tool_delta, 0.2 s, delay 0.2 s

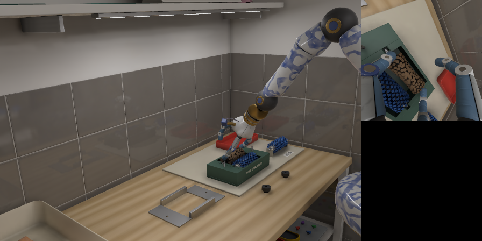R 161 484 1274, -47 78 42, 28 -31 91, 98, tips 0 -67 148, 34 20 147, -54 36 147. Base. Camera 586, -1 28 96, 100 4 0

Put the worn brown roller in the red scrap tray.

R527516460500500499482t500512500i507504500m509482500 B500500500
